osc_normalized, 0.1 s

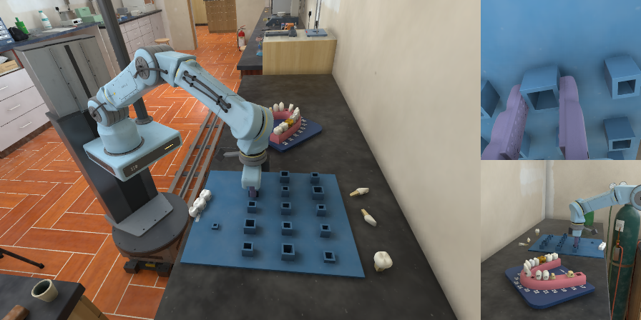R 730 27 31, 0 0 -100, -51 86 0, 27. Camera 1017 -368 491, -51 61 -61, 79 61 -6

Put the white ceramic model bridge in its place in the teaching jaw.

[-0.068, -0.041, 0.000, 0.000, 0.000, 0.000, 1.00]
